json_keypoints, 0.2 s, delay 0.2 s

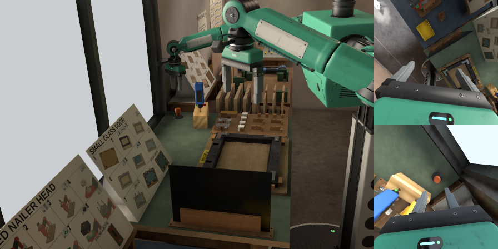R 678 -570 164, 0 1 -100, 70 -72 -1, 46. L 463 420 466, -1 0 -100, 56 -83 0, 110. Base. Camera 594 1405 821, 2 -91 -41, -100 0 -6
{"right": {"points": [677.3, -571.6, 284.2, 654.6, -546.4, 164.5, 700.5, -593.6, 164.0]}, "left": {"points": [463.5, 420.2, 586.3, 498.7, 365.9, 466.1, 426.4, 474.0, 466.5]}, "base": [0.0, 0.0, 0.000]}

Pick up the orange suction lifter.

{"right": {"points": [680.7, -573.8, 203.8, 664.3, -544.6, 84.0, 698.2, -601.0, 83.7]}, "left": {"points": [463.3, 420.3, 586.4, 498.7, 366.1, 466.2, 426.4, 474.1, 466.5]}, "base": [0.3, 0.0, 0.000]}
